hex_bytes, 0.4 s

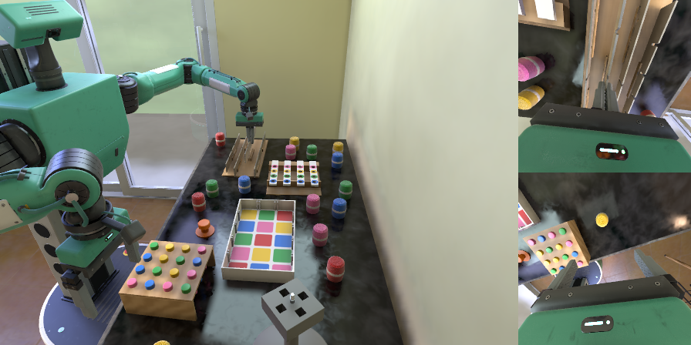R -268 443 390, 0 100 0, -28 0 -96, 110. L -57 599 1272, 0 100 -1, -99 0 13, 2. Base. Camera 684, -2 51 86, 100 4 0

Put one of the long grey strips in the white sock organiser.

7FC7FF7FD800800800000B1872A660800800800FFF800800800
